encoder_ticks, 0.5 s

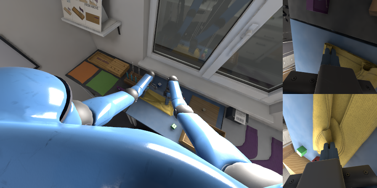R joints -16 37 41 3 -110 -84, 492 -85 37, -53 -10 -84, 83 15 -54, 4. L joints -10 36 39 -2 -109 87, 497 152 23, -53 12 -84, 82 -18 -55, 4. Torso joints 690. Base. Camera 92 21 838, 45 16 -88, 33 -94 0
1865,2469,2517,2084,791,1094,4,1938,2462,2496,2026,808,3036,4,690,0,0,2048

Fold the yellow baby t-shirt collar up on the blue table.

1860,2437,2568,2087,772,1100,20,1939,2443,2536,2029,790,3033,20,690,0,0,2048
